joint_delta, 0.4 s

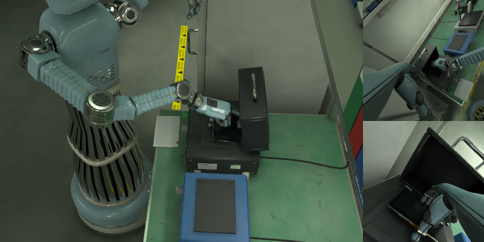R joints 86 13 -84 80 39 -45 62, 531 263 932, 2 3 -100, 71 71 3, 92, tips 16 35 129, 26 142 127, 7 144 126, -9 63 64, -21 61 55. L joints 26 126 35 112 130 -107 63, 268 258 1332, -39 -15 -91, -85 -31 42, 108, tips 16 -23 126, 25 -155 127, 6 -155 127, -11 -156 122, -28 -156 103. Torso joints 413. Camera 1215 -524 2115, -51 43 -75, 66 75 -2

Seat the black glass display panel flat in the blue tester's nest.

R500498496495512499492486t500504499i500494502m500494502r499501499l500500499 L498501499498499501498500m500500500r500500500
